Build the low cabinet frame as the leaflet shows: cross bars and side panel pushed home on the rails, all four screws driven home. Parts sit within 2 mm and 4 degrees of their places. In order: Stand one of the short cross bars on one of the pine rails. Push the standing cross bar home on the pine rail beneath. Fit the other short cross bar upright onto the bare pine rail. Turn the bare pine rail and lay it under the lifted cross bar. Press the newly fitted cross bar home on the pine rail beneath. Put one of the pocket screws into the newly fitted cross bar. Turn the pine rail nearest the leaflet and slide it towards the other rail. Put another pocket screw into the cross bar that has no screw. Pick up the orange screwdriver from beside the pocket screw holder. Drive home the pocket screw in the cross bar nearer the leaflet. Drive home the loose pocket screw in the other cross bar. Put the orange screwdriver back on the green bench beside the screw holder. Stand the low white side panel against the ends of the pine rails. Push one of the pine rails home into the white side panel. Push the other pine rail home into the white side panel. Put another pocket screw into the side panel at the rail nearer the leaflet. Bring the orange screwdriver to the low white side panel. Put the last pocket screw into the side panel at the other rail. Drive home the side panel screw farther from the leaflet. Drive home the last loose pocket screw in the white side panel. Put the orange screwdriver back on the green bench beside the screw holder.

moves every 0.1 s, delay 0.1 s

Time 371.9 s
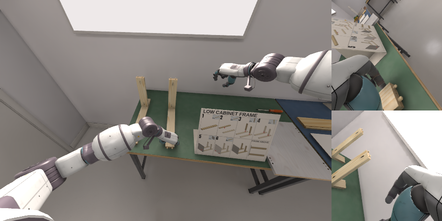C546 R580597404506587549429470563024t522527654i522588655m509554593e659531271 L506679348503597526401500511037t522481653i521403655m508444578e381625283 E502546

Lt500503500i500497500
Lt500508500i500492500m500501505
Lt500511500i500490500m500502509
Lt499511500i500494500m500501510
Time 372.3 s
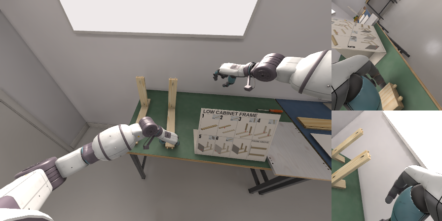C546 R580596404506587549429470563024t522527654i522588655m509554593e659530271 L506679348503597526401500511043t522485653i522397655m508445581e382625283 E502546

Lt499508500i500499500m500500509
Lt499503500m500500506
L500499500t500498500
L500498500t500496500m500500502
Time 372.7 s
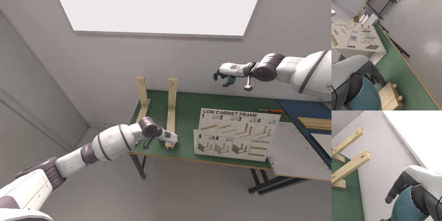C546 R580596404506587549429470563024t522527654i522588655m509554593e659530271 L506680348503597526401500511053t521494653i522394655m508446592e382625283 E502546

L500493500
L500485500e497494506
L500474500e496490509
L500460500t500499500e496487512
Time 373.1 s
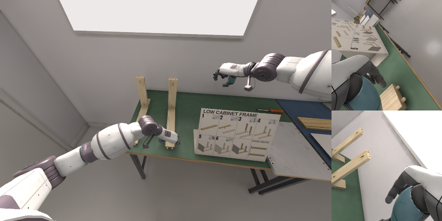C546 R580596404506587549429470563024t522527654i522588655m509554593e659530271 L506675348503596526401500511050t521490653i522394655m508446593e381624284 E502546

L500448500e495485514
L497444500501500500500e493483514
L494444500502500500500e491482512
L492444500503500500500e490480512
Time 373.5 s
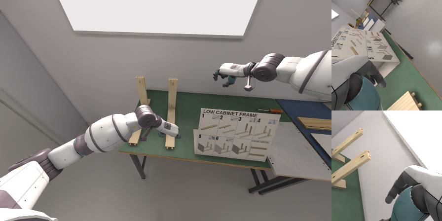C546 R580596404506587549429470563024t522527654i522588655m509554593e659530271 L505655348503596527401500511049t521490653i522394655m508446593e378618289 E502546

L492443500504500500500e491479513
L493445500504500500500e492480513
L493444500504500499500e494479514
L493444501503500499500e494478515
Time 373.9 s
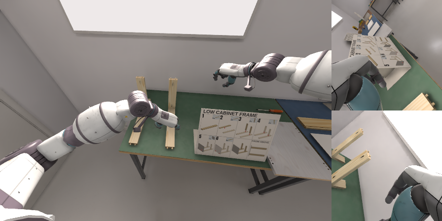C546 R580596404506587549429470563024t522527654i522588655m509554593e659530271 L502632348504594533401500511049t521490653i522394655m508446593e375610294 E502546

L493444500503500500500e496477516
L493443501503500500500
L493450500503500500500
L496472500
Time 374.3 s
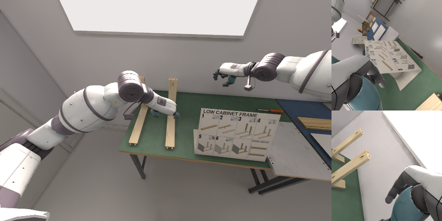C546 R580596404506587549429470563024t522527654i522588655m509554593e659530271 L499609348505592538401501511049t521490653i522394655m508446593e373601300 E502546

L499490500
L500500501
hold
hold
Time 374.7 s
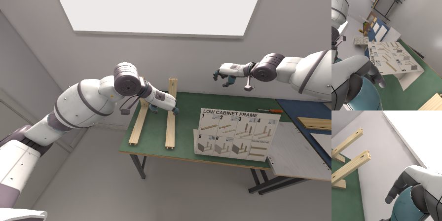C546 R580596404506587549429470563024t522527654i522588655m509554593e659530271 L498605348504592538401500511049t521490653i522394655m508446593e373598302 E502546

hold
hold
R500499500
hold
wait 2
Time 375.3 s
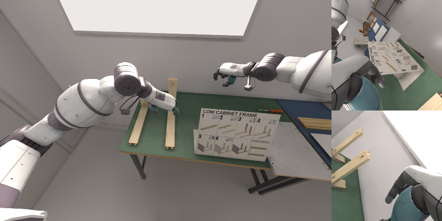C546 R580596404506587549429470563024t522527654i522588655m509554593e659530271 L498605349504592538401500511049t521490653i522394655m508446593e373598302 E502546

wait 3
R499499501
R498499502500500501500
R497498503
R497499504e500507502
R497498505501501501500e500510502
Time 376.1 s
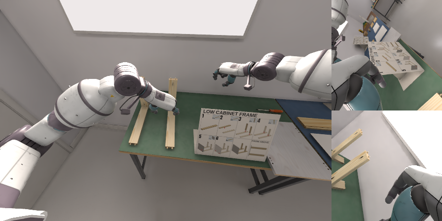C546 R580596405505587549429469563024t522527654i522588655m509554593e659530272 L498605349504592538401500511049t521490653i522394655m508446593e373598302 E502546

R498498505e500511502
R497496506501501501500e500509502
R497497505501501501500e499510503
R497497506501501502500e499511503
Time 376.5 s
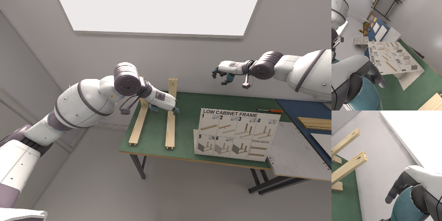C546 R578594407505587549430468564024t522527654i522588655m509554593e658534273 L498604348504592538401500511049t521490653i522394655m508446593e373598302 E502546

R498495507501501502500e499512503
R498497507500501502500e499514504
R498497508501502502500e499515503
R499495508501502502500e499515502
